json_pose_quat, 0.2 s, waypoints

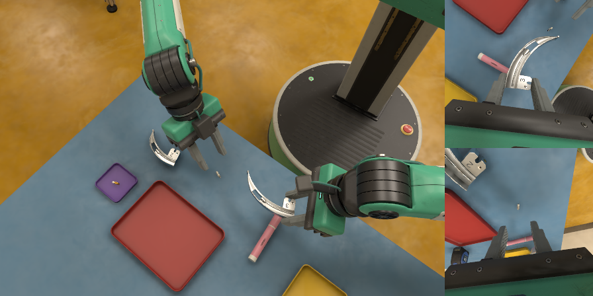R 648 -172 873, 12 49 -86, -97 22 -1, 40. L 657 16 889, 18 -47 -86, -93 -37 1, 42. Camera 915 35 1610, -36 -24 -90, -57 82 0
{"right": {"position": [0.648, -0.172, 0.873], "rotation": [0.207, -0.602, 0.754, 0.161], "gripper": 0.040}, "left": {"position": [0.657, 0.016, 0.889], "rotation": [0.150, 0.799, -0.542, 0.214], "gripper": 0.042}}

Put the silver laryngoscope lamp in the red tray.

{"right": {"position": [0.648, -0.170, 0.873], "rotation": [0.208, -0.596, 0.759, 0.160], "gripper": 0.021}, "left": {"position": [0.657, 0.016, 0.890], "gripper": 0.032}}
